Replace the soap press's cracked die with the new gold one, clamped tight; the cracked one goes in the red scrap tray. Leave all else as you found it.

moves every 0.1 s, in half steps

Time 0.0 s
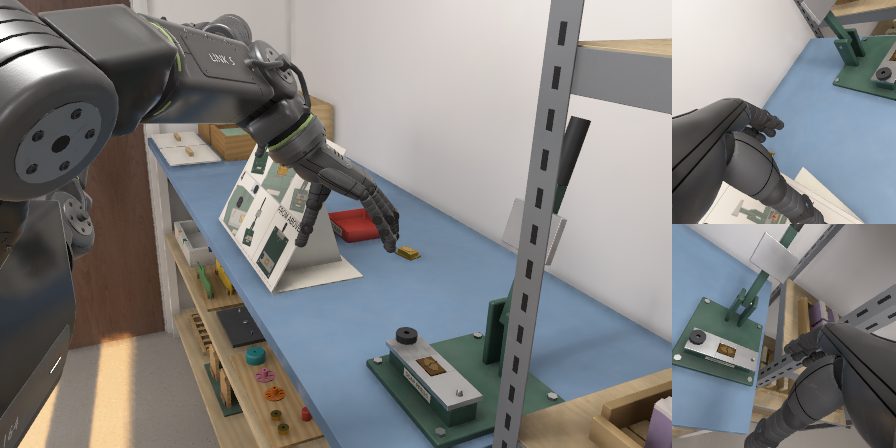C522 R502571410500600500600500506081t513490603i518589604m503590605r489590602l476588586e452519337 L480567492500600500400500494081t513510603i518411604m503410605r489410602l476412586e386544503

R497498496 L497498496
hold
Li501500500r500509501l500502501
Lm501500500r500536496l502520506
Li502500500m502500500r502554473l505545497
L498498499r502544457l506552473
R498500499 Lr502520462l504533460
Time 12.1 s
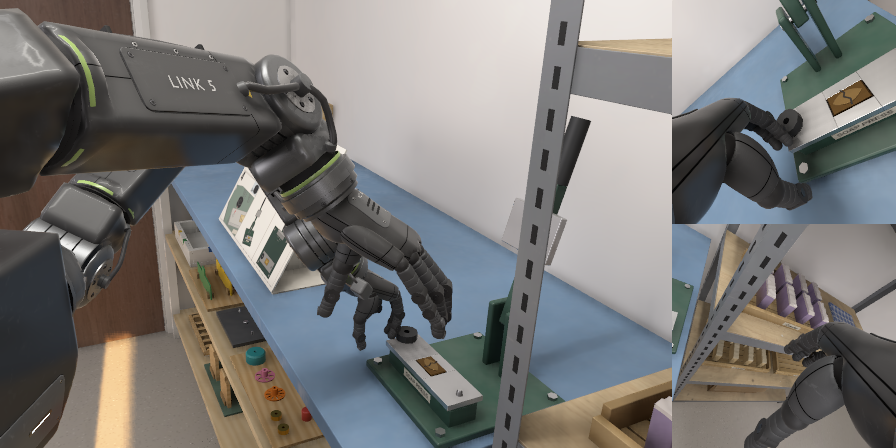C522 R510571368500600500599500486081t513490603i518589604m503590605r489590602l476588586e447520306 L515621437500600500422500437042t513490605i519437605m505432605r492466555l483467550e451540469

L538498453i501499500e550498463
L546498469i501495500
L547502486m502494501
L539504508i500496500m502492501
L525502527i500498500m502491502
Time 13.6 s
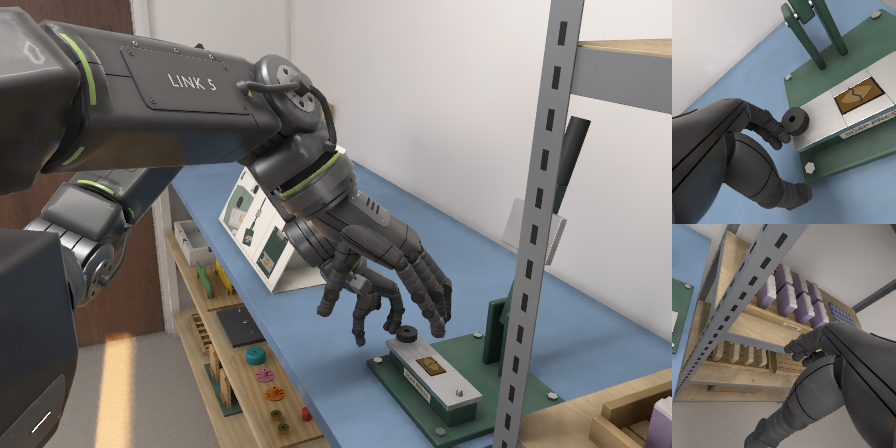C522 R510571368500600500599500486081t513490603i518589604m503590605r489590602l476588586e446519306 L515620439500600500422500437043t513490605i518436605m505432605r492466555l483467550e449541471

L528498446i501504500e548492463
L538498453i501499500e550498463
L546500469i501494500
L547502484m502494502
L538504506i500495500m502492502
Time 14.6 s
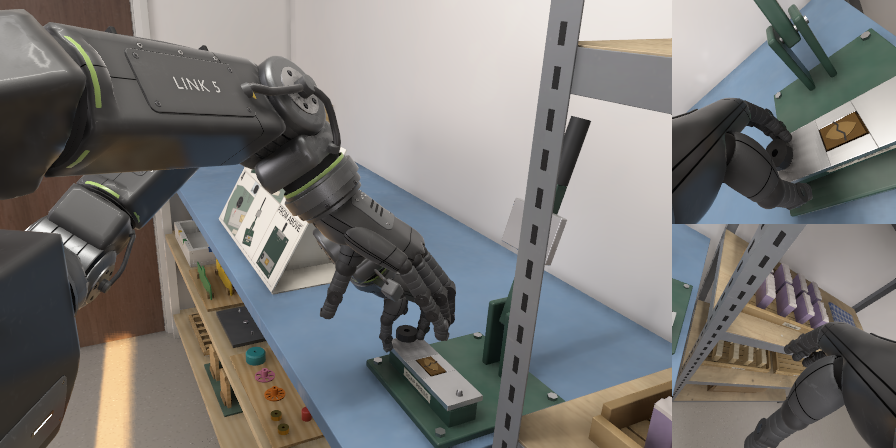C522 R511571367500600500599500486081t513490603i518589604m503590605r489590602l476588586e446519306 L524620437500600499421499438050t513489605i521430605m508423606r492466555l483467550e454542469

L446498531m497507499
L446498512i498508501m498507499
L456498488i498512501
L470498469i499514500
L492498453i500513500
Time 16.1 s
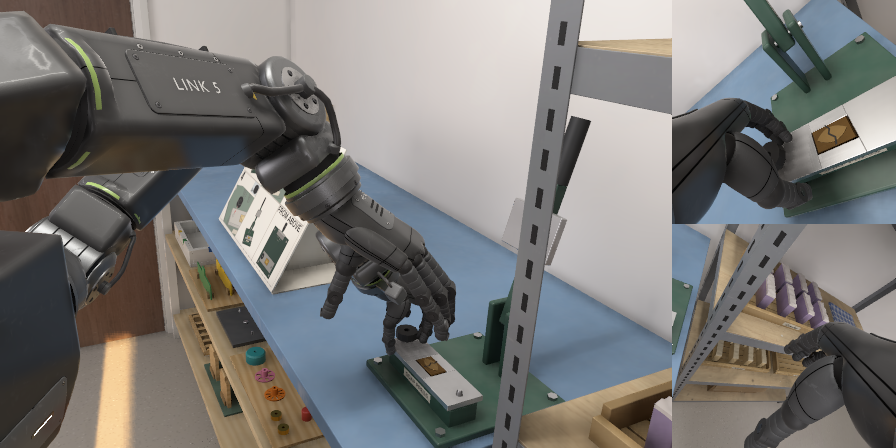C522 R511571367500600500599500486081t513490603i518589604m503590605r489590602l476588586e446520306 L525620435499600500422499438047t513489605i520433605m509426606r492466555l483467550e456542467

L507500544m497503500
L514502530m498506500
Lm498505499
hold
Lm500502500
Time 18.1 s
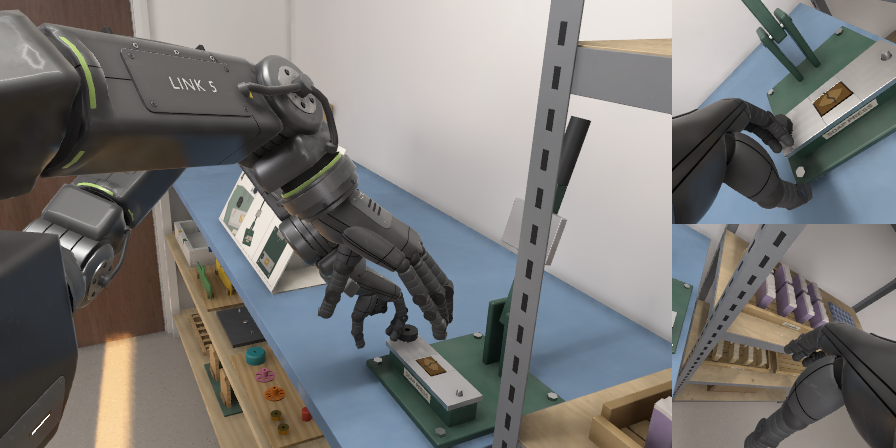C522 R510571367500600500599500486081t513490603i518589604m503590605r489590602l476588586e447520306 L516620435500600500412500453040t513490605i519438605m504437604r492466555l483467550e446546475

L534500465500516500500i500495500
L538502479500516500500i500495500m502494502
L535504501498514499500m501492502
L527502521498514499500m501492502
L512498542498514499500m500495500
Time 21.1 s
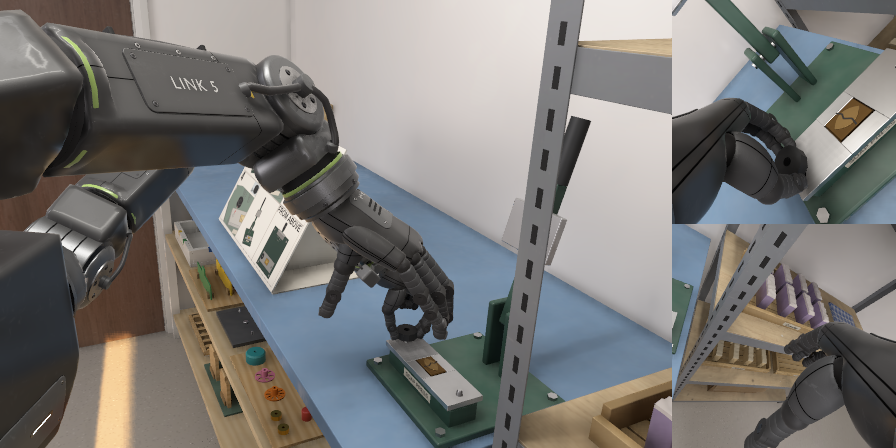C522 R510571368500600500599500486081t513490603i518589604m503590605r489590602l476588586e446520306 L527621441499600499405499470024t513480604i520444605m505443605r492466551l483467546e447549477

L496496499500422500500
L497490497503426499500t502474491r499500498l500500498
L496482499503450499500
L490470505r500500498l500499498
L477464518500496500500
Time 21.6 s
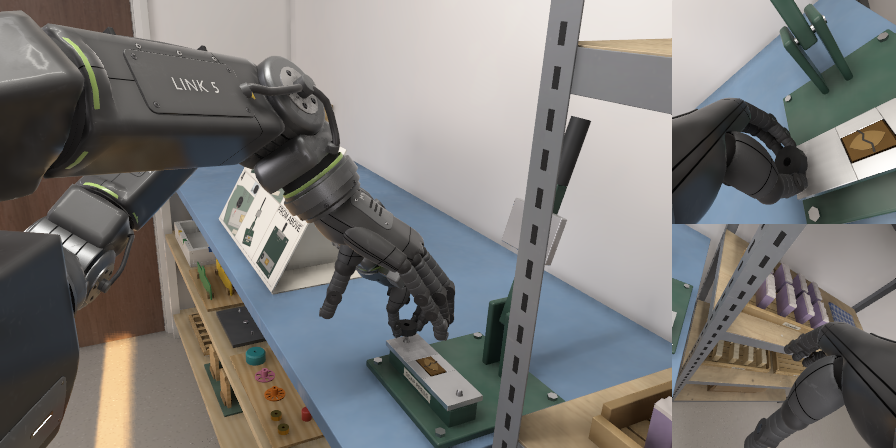C522 R510571367500600500599500486081t513490603i518589604m503590605r489590602l476588586e446520306 L526618442500600500422500438024t513480604i520445605m505443605r492466549l482466544e453544471

L456468540500508500500
L437482559500514500500r500499499l500499499e409542567
L424512568500518500500e398568576
L425540564500518500500
L442570544
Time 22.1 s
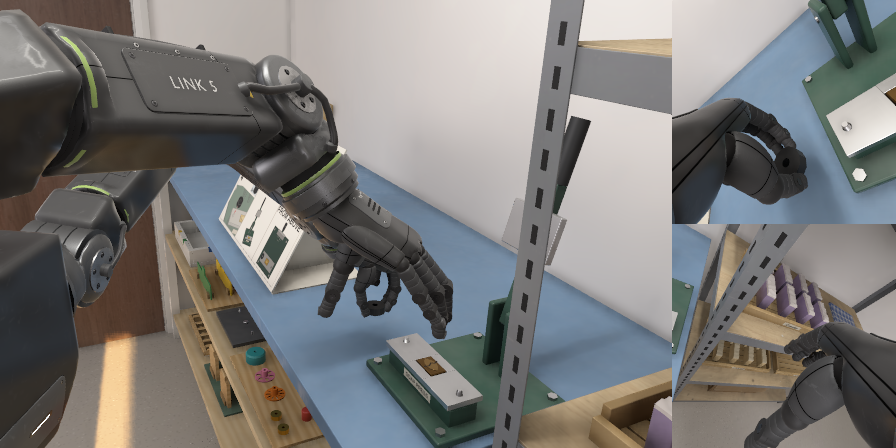C522 R510571368500600500599500486081t513490603i518589604m503590605r489590602l476588586e446520306 L514618454501600499417500445024t513480604i520445605m505443605r492465547l482465543e436552483

L464586522r499499499
L481588507
L491574501
L494554500t500481495i499508498m499511497r500499500
L496532499
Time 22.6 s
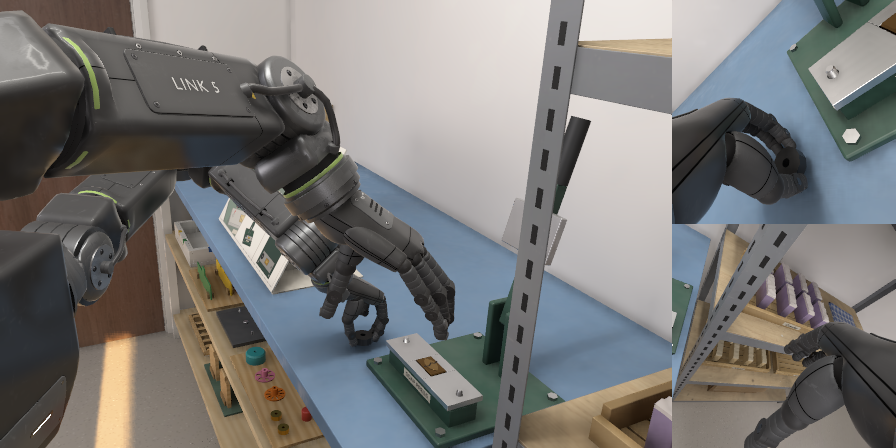C522 R511571368500600500599500486081t513490603i518589604m503590605r489590602l476588586e447520306 L511633456500600499415499447024t513480604i520444605m505443606r491464547l482465542e434563487

Lm500511496
hold
hold
hold
L496500499500502500500t500490498i500504499m499506498
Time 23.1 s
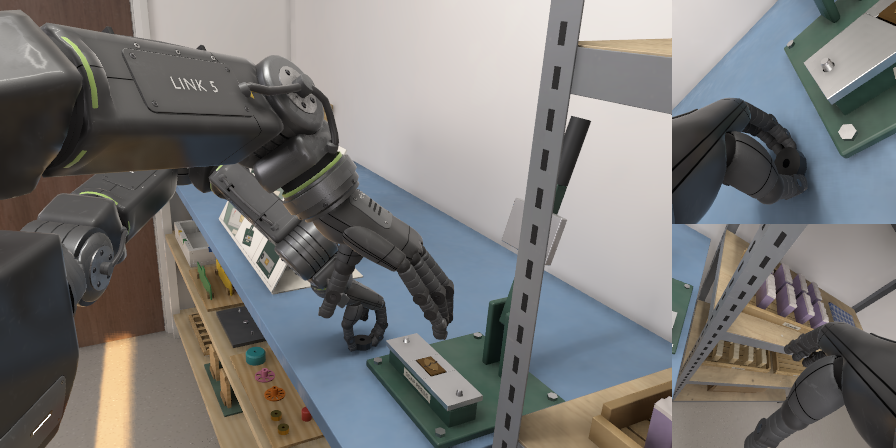C522 R510571368500600500599500486081t513490603i518589604m503590605r489590602l476588586e446520306 L511634456500600499415500447024t513481605i520445605m506443606r491464547l482465542e434565488

Lt500499500i500499500m499500500
Lt500501500m500499500
L498496499500500500500t500501500i500498500m501498500
L498480499t500502500i500498500m501498500
L498460499t500502500i500497500m500497500
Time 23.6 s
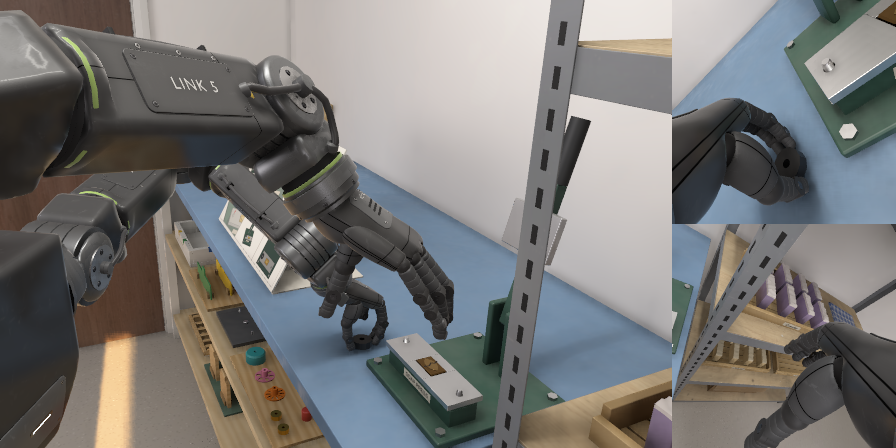C522 R510571368500600500599500486081t513490603i518589604m503590605r489590602l476588586e447520306 L511634456500600499415499447029t513484605i520443605m506441606r491464547l482465542e434564488

L498432499500502500500t500507499i500492500m500492499r500502502l500501502
L500412494500504500500t500511499i500487500m500487499r500502503l500501504
L514406475500508500500t500515500i500483500m500484499r500501505l500501503e501450484
L532412453500510500500t500516500i500482500m499483500r500501504l501501505e529452476
L552438430500512500500i500487500e563444459
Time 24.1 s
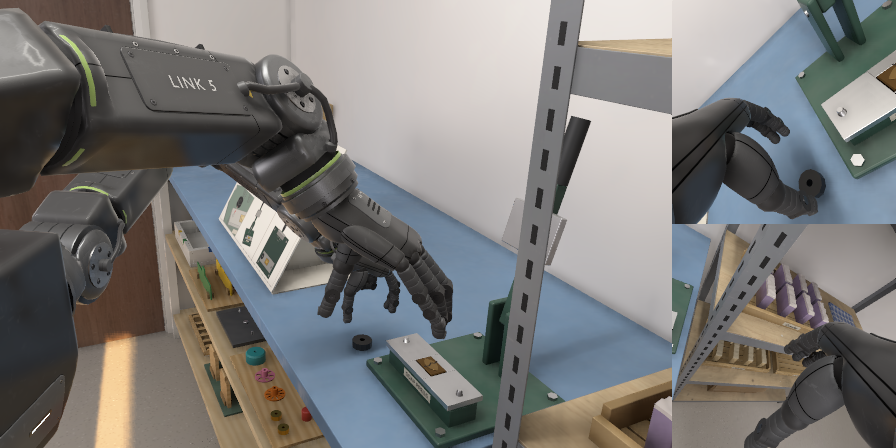C522 R510571368500600500599500486081t513490603i518589604m503590605r489590602l476588586e447519306 L514618452500600500413500450069t513502604i520421606m505420605r492466552l482467548e433555485

L566464412500512500500r500500502
L573484397500512500500m500498500r500500502
L575494390498512499500l500500501
L570500394498512499500r500500502
L561506408499510497500
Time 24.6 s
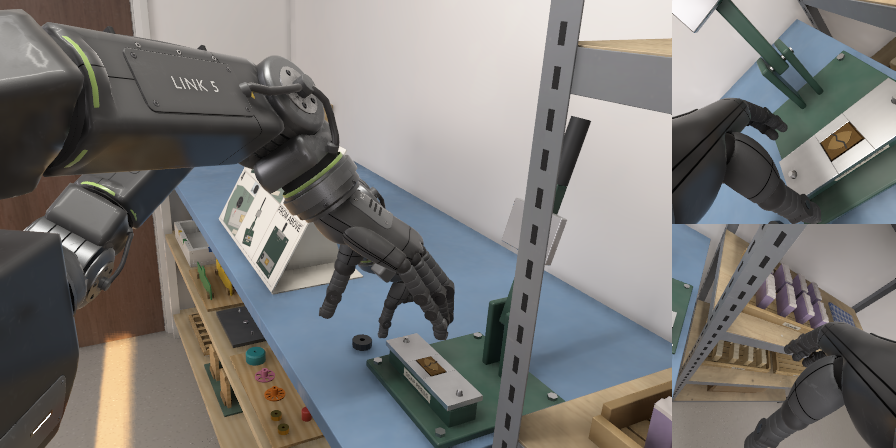C522 R510571367500600500599500486081t513490603i518589604m503590605r489590602l476588586e447519306 L528615434499600500410499457076t513505604i520416605m505417605r492466555l482467550e451543471

L545510431
L530514453
L515512473
hold
L502502494
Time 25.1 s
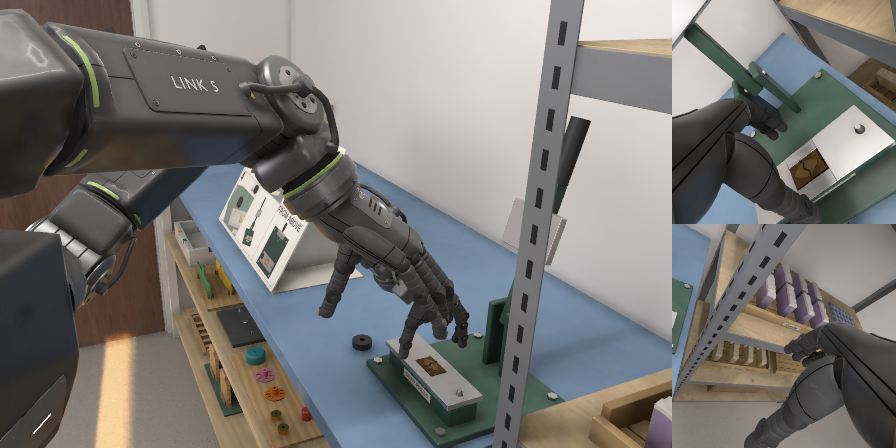C522 R510571368500600500599500486081t513490603i518589604m503590605r489590602l476588586e446519306 L533617426500600500409500459076t513505604i520416605m505417605r492466555l482467550e460541463

hold
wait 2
L497516497t500494500i500505500m500504500
L497534497
L497542497t500494500i500504500m500505500
L498538499t500494500i500504500m500505500
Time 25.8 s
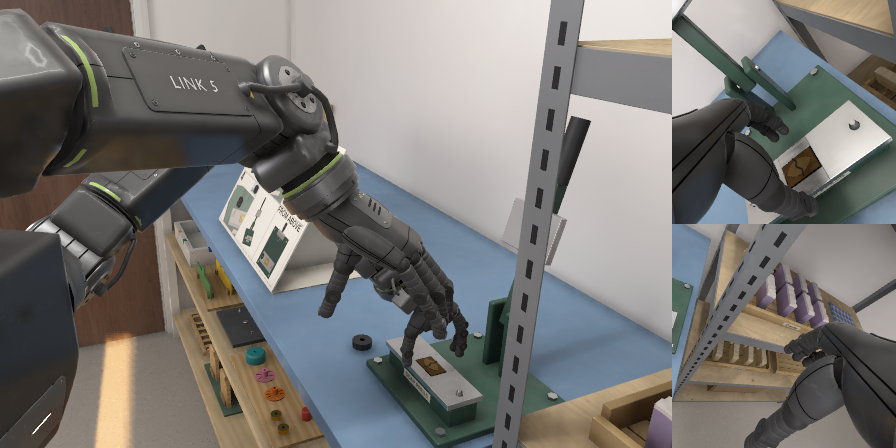C522 R510571368500600500599500486081t513490603i518589604m503590605r489590602l476588586e446519306 L533621426500600500409500459066t513499604i520421605m505421605r492466555l482467550e462542462

L498528499t500494500i500504500m500505500
L498518499t500494500i500504500m500505500
L496512499t500494500i500504500m500505500
Lt500499500i500504500m500505500
L499502497500502500500i500504500m500505500
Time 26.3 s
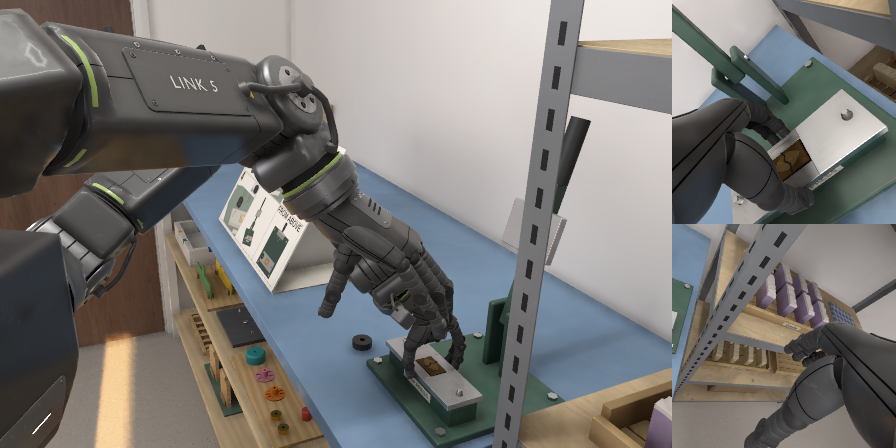C522 R510571368500600500599500486081t513490603i518589604m503590605r489590602l476588586e446519306 L533625426500600500409500459053t513493604i520428605m505428605r492466555l482467550e464544462

Li500505500m500502500
Lm500499500
L496498499500500500500t500493500i500502500m500503499
L496498499t501479498i499507499m500509498r500500498l500500499
Lt502468494i499514498m500515496l501500498
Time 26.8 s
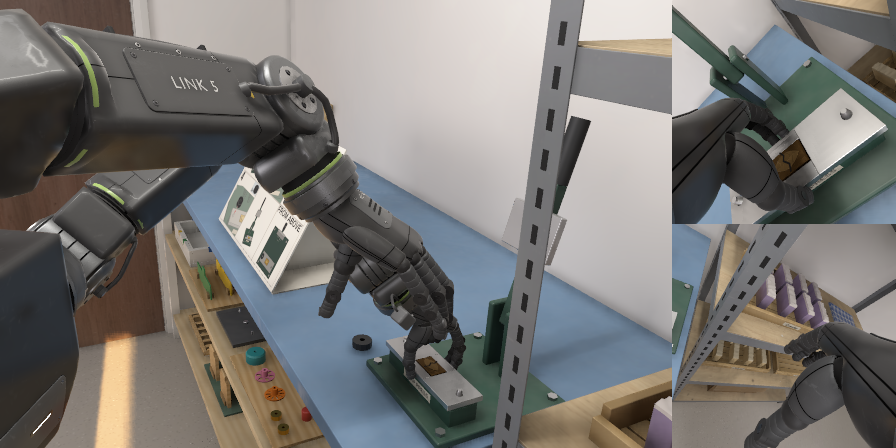C522 R510571368500600500599500486081t513490603i518589604m503590605r489590602l476588586e446519306 L533625426500600500409500459049t513492604i520430605m505430605r492466555l482467549e464544462

Lt502466492i499517498m500517496r500500497
Lt503466492i499518498m500518496l501500498
Lt503466491r500500498l500500498
Lr500500498l500500498
Li498517497r500500498l500500498
hold
L499498497r500500498l500499498
L499492497
L499482497
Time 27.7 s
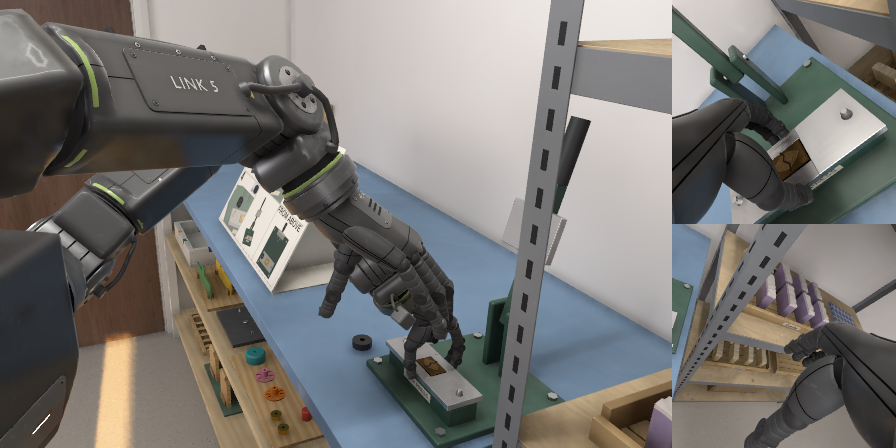C522 R510571368500600500599500486081t513490603i518589604m503590605r489590602l476588586e446519306 L533625426500600500409499459048t513491604i520431605m506431605r492466549l482466544e464544462

L499464497r500499498l500499499
L497444501
L494430519499500497500
L492426544497500497500
L490440577494500498500
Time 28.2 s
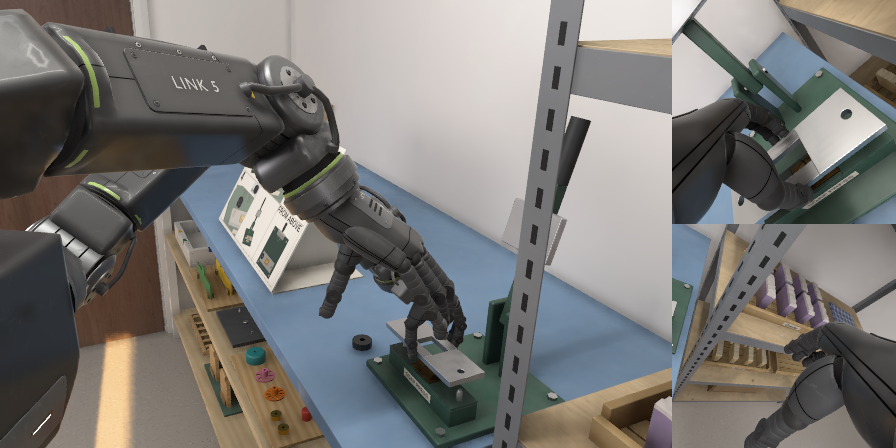C522 R510571367500600500599500486081t513490603i518589604m503590605r489590602l476588586e446519306 L533616428500600499409500459048t513491605i520431605m506431605r492466548l482465543e458542465

L488462603494500498500i499517497r500499499
L486482622494500498500
L486492630495500496500
L485496632495500496500
L486502628495500496500
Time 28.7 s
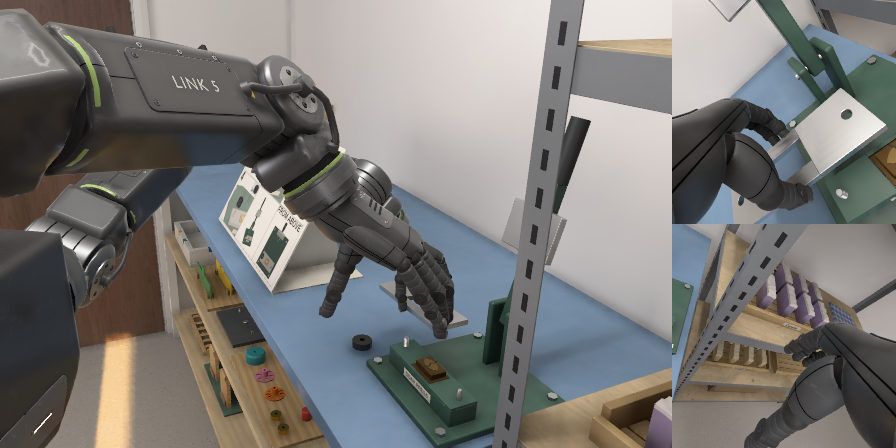C522 R510571368500600500599500486081t513490603i518589604m503590605r489590602l476588586e446519306 L532612451502600494409500459048t513491605i520431605m506431605r492465547l482465543e444552480

L487526613
L489554593498500499500
L491580560
L494594532500500500500
L494590511
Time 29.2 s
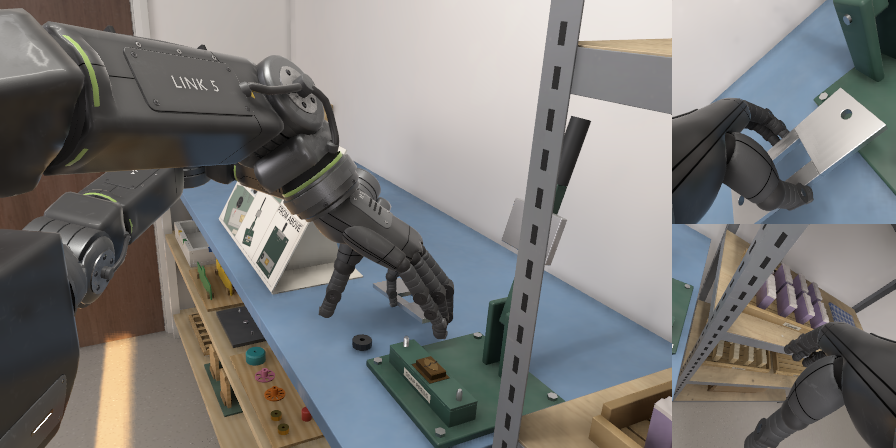C522 R510571368500600500599500486081t513490603i518589604m503590605r489590602l476588586e446519306 L531623468503600492408499460048t513491605i520431605m506431605r492465547l482465543e437567488

L496574501
L494550498
L496530499
L496514499
hold
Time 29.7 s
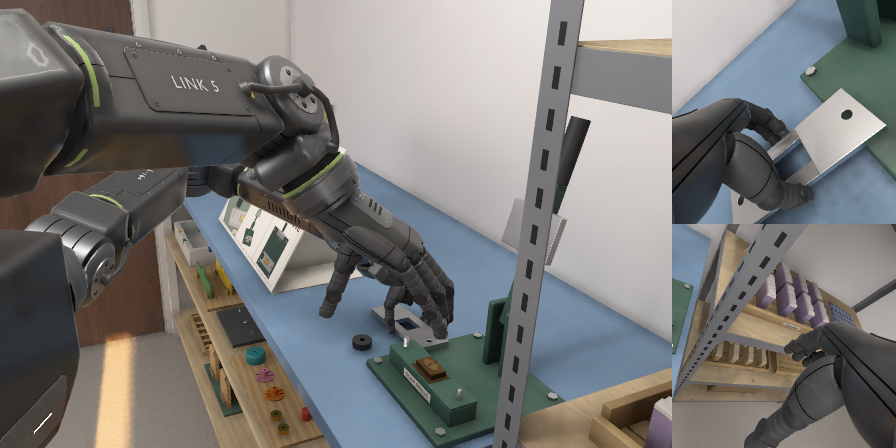C522 R510571368500600500599500486081t513490603i518589604m503590605r489590602l476588586e446519306 L530634469503600492408499460048t513491605i520431605m506431605r492465547l482465543e438570488

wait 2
L496500499t502473495i499513499m499513497r500499500
Lt500491500i500504500m500505500r500499500
Lt500501500i500499500m500499500r500501500
L496496499t500501500i500499500m500499500r500501500
L497480497506500502500t500501500i500498500m500498500
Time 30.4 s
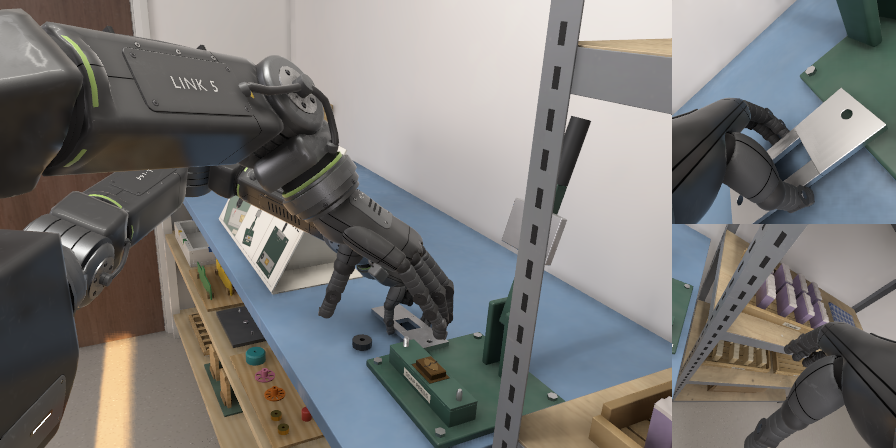C522 R510571368500600500599500486081t513490603i518589604m503590605r489590602l476588586e447519306 L530634469503600492408500460052t513493605i520429605m506429606r492465547l482465543e438570488

L497458497511500504500t500502500i500498500m500498500
L497428495513500506500t500506500i500495500m500495500r500500501l500500501
L499406489511500506500t500508500i500493500m500493500r500502502l500501503
L500404460507500504500t500505500i500495500m500495500r500501505
L502414427t500501500i500499500m500499500r500501503l501502503
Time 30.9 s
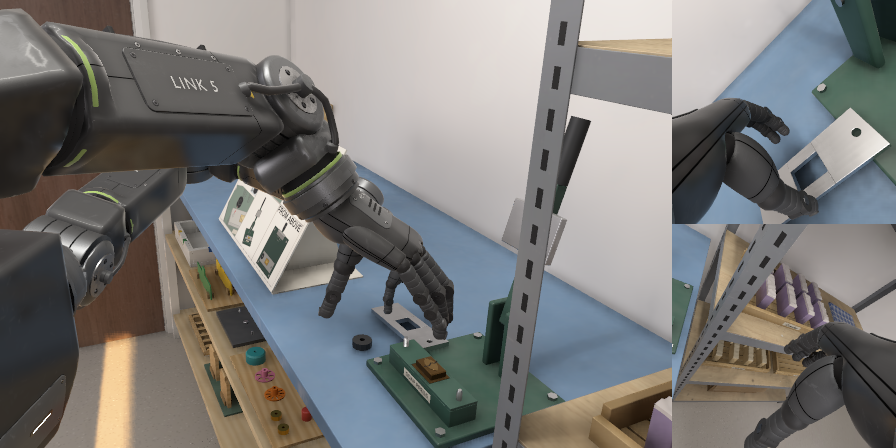C522 R510571368500600500599500486081t513490603i518589604m503590605r489590602l476588586e446519306 L530622467500600499409500460066t513501605i520422605m506422606r492466549l482466546e439562486

L505442392r500500502l501501503
L508468370502500501500r499499503l501501502
L510486356
L509496354t500499500r500499503l500500501
L508500364r500500502l500500501
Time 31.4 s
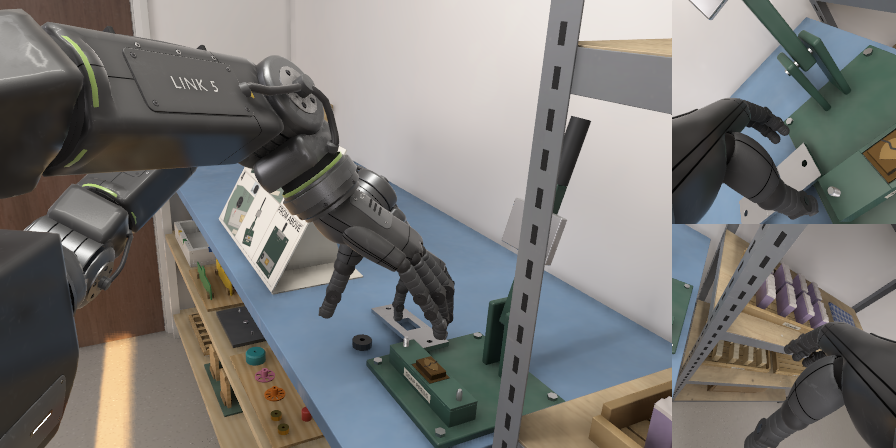C522 R510571367500600500599500486081t513490603i518589604m503590605r489590602l476588586e447519306 L532614444500600501409500459065t513500605i520422605m506423606r491466554l482468549e450547475

L504504382498500499500l500500501
L504506409l500500501
L502510435
L500508460
hold
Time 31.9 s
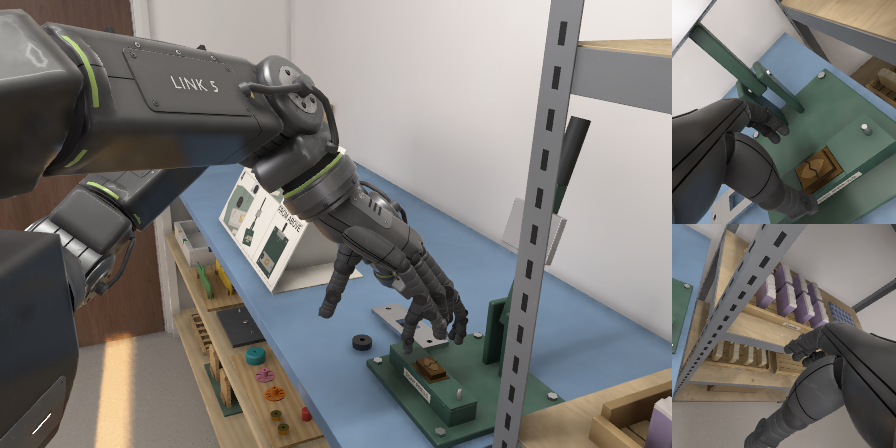C522 R510571367500600500599500486081t513490603i518589604m503590605r489590602l476588586e446519306 L533616427500600500409500459064t513499605i520422605m506423606r492466555l482468550e460542464

hold
hold
hold
L498514499t500498500i500502500m500502500
L498528499t500496500i500504500m500504500
L498536499i500504500m500505500
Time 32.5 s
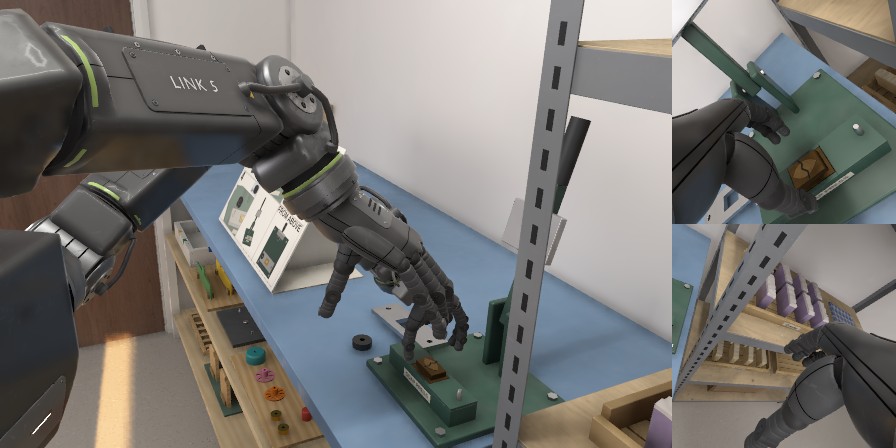C522 R510571368500600500599500486081t513490603i518589604m503590605r489590602l476588586e446519306 L533618426500600500409499459060t513497605i520424605m506424606r492466555l482468550e461542463

L497534497t499496500i500504500m500505500
L497526497t499496500i500504500m500505500
L497518497t500496500i500504500m500505500
L498510499t500496500i500505500m500505500
L498506499t500496500i500505500m500506500
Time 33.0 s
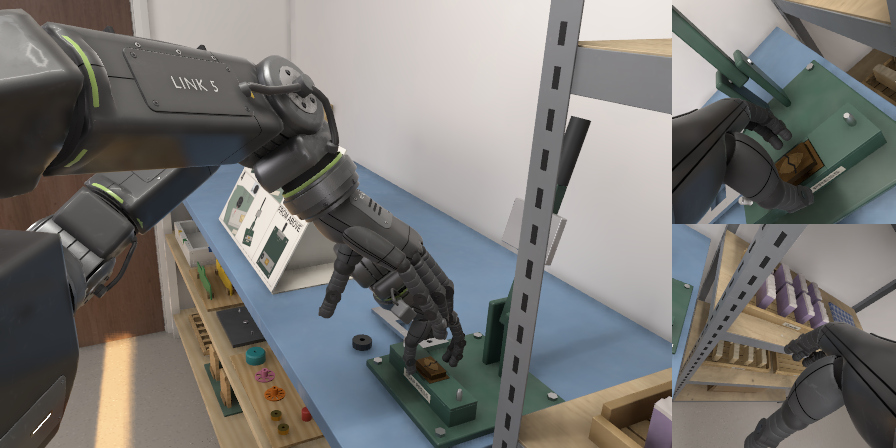C522 R510571368500600500599500486081t513490603i518589604m503590605r489590602l476588586e446519306 L533624426500600500409500459048t513492605i520431605m506432606r492466555l482468550e463544463

Lt500496500i500505500m500506500
Lt500496500i500505500m500506500
Lt500496500i500505500m500506500
Lt500496500i500505500m500506500
Lt500496500i500506500m500506500
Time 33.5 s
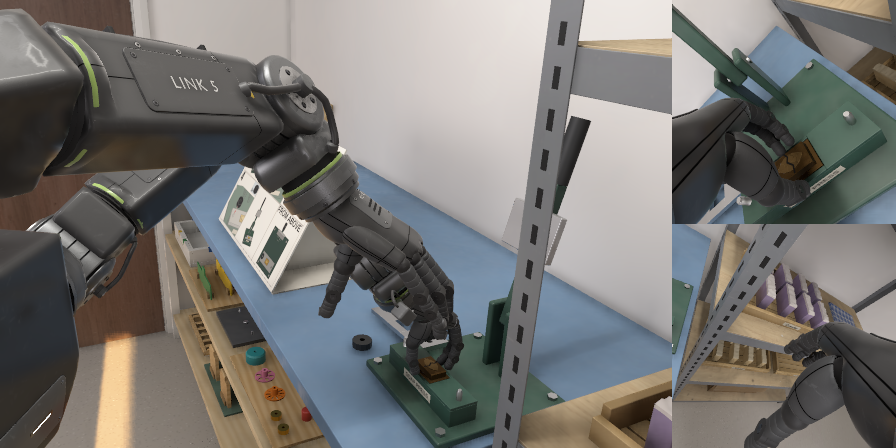C522 R510571368500600500599500486081t513490603i518589604m503590605r489590602l476588586e446519306 L533624426500600500409500459033t513486605i520439605m506441606r492466555l482468550e463544463

Lt500495500i500506500m500506500
Lt500495500i500506500m500506500
Lt500495500i500506500m500501500
Lt500495500i500506500m500500499
Lt500494500i500501500
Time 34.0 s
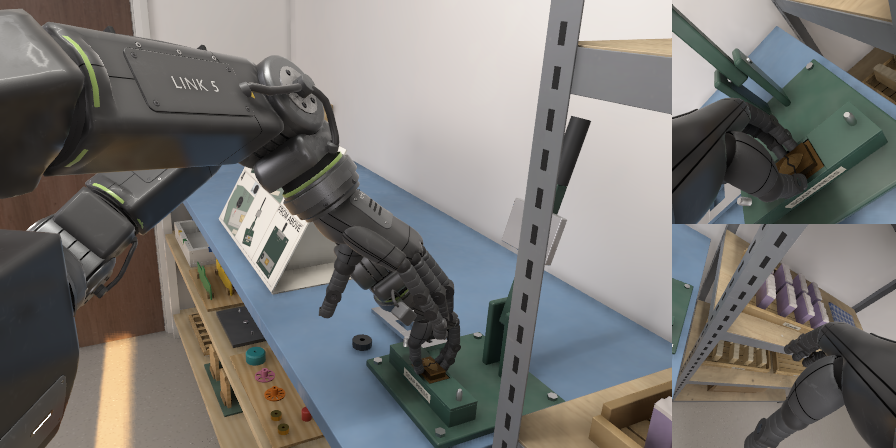C522 R510571368500600500599500486081t513490603i518589604m503590605r489590602l476588586e446519306 L534624426500600500409500459022t513480605i521446606m506445606r492466555l482468550e463544463

Lt501489497i499506498m499508497
Lt502479493i498512496m499514495r500500498l501500498
Lt503471488i497517493m499518492
Lm499516493r500500498
L497496497i497515494r500500498l501500498
L497488497r500500498
L496476499r500500498l500500498
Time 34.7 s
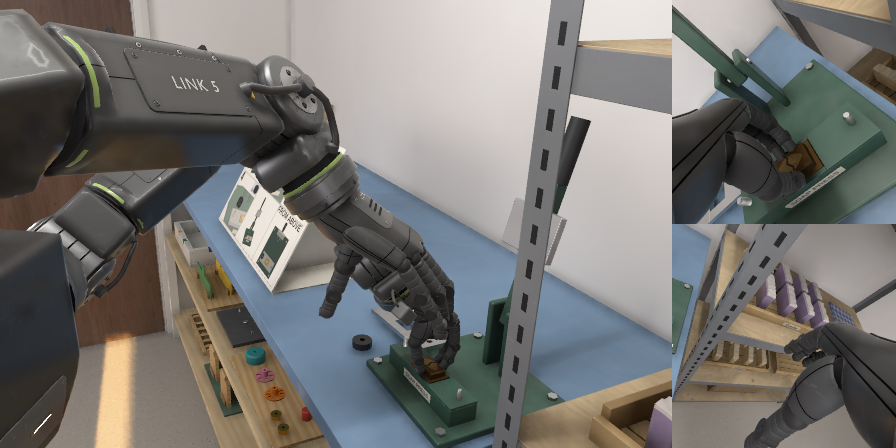C522 R510571368500600500599500486081t513490603i518589604m503590605r489590602l476588586e446519306 L534624426500600500409500459018t512478605i519447605m505447606r492466552l483468547e463544463

L496454499
L496436499r500500498l500500498
L497430497
L497438497
L499458497r500499498l500499499
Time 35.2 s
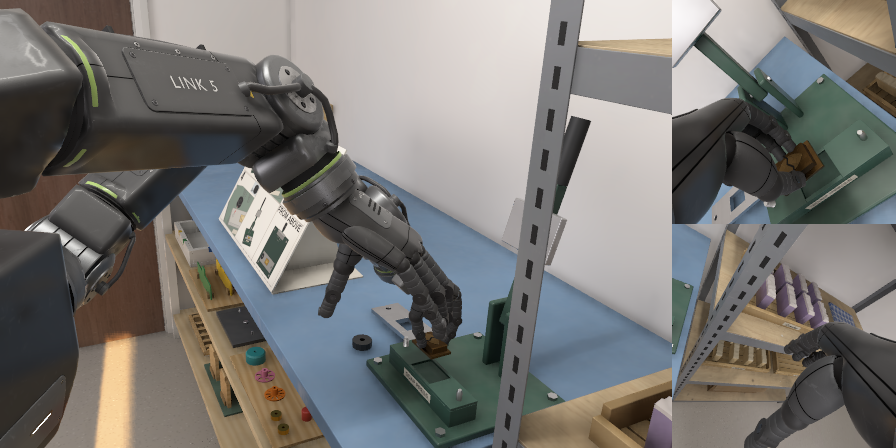C522 R510571368500600500599500486081t513490603i518589604m503590605r489590602l476588586e446519306 L533613426500600499409500459018t513478605i519447605m504447605r492466550l482467545e459541464

L498476499
hold
hold
Lt502472488r500499499l500499499
hold
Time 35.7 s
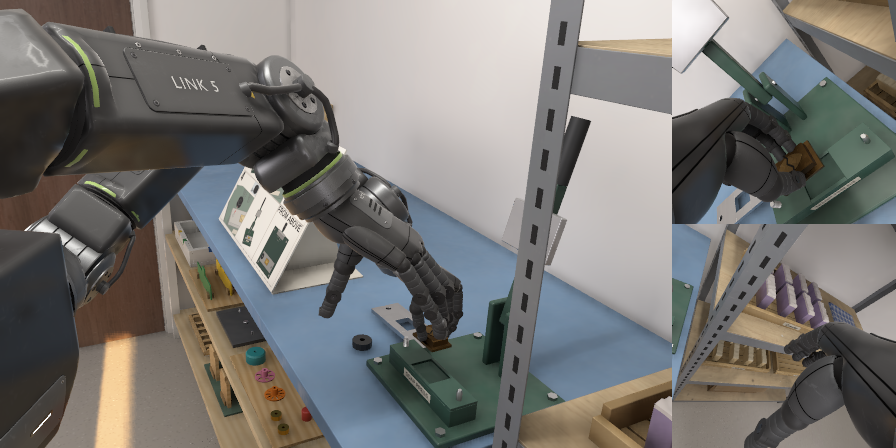C522 R510571368500600500599500486081t513490603i518589604m503590605r489590602l476588586e446519306 L533611426500600500409500459018t512478604i519447605m504447605r492465548l482466543e458540464

hold
R497492497e502496501 L497490497e502490494
R497480497e502484501 L497480497e502480494
R497466497e502468501 L497464497e504464495
R497450497e504454501 L498450499e503452497
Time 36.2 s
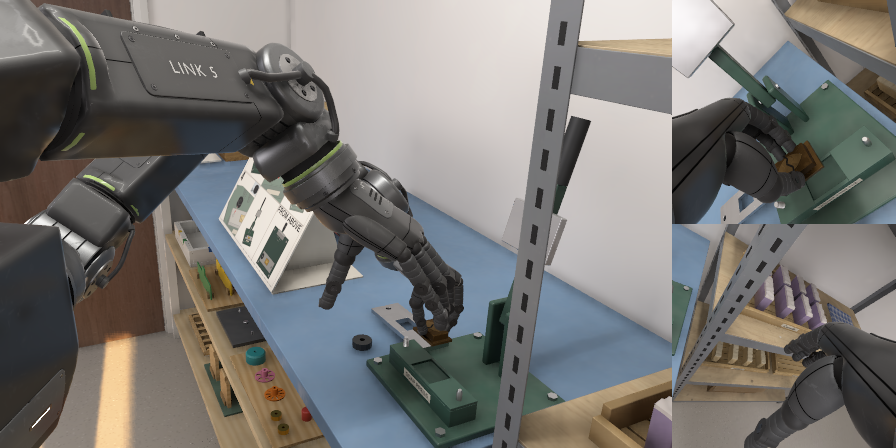C522 R510568367500600500599500486081t513490603i518589604m503590605r489590602l476588586e446517306 L533608426500600500409500459018t512478604i519447605m504447605r492464548l482466543e458537463

R496436499e502446501 L498434499e501442498
R498430499e502444501 L498428499e501440498
R498432499e501444503 L496430499e501440498
R497438497e502444501 L497436497e503442499
R497440497e502444501 L497440497e503442499
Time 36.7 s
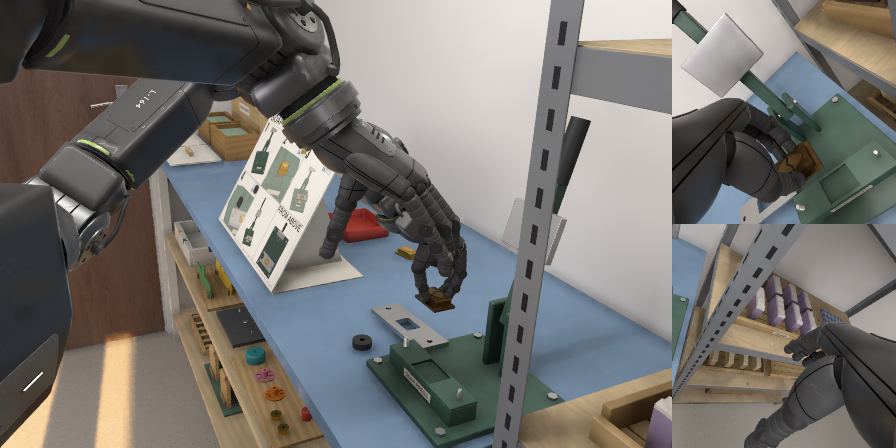C522 R510555368500600500599500486081t513490603i518589604m503590605r489590602l476588586e446506306 L533595426500600500409500459018t512478604i519447605m504447605r492464548l482466543e457526463

R497440497e502444501 L499440497e503444499
R496440499e502444501 L498438499e503444499
R496440499e502444501 L496438499e503444499
R496442499e504444501 L496440499e503442499
R497440497e504444501 L496440499e503442497
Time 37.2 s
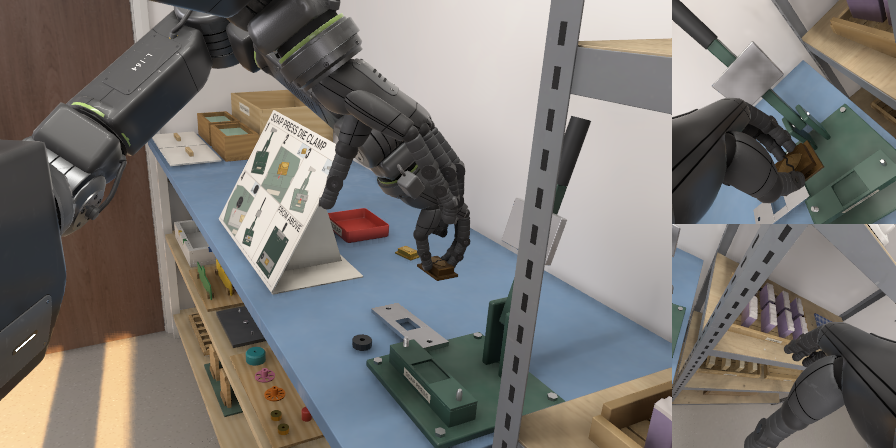C522 R510544368500600500599500486081t513490603i518589604m503590605r489590602l476588586e446495306 L533584426500600500409500459018t512478604i519447605m504447605r492464548l482466543e457515463

R497444497e504444501 L497442497e503442497
R497442497e502444501 L497440497e503444497
R497444497e501444503 L497442497e504444499
R497444497e503444503 L498444499e504444499
R496452499e504444501 L498450499e507446498
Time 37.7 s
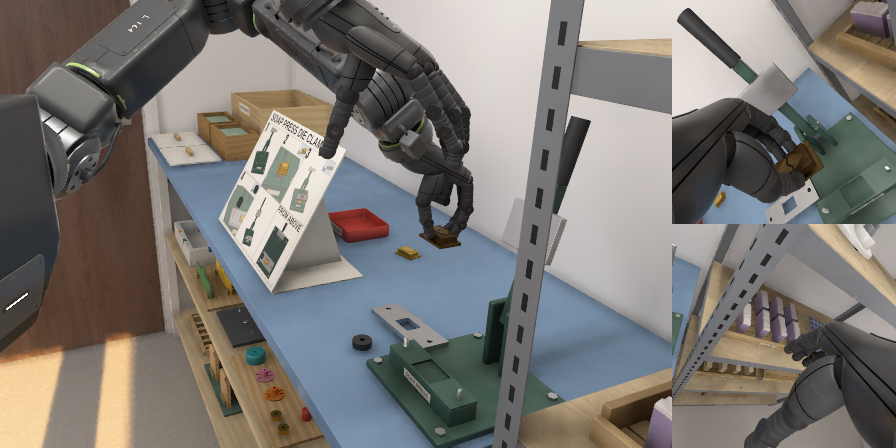C522 R510533367500600500599500486081t513490603i518589604m503590605r489590602l476588586e446484306 L533573426500600500409500459018t512478604i519447605m504447605r492464548l482466543e458504463

R496464499e506456502 L498462499e507456498
Le507474498
hold
hold
hold
R497496497
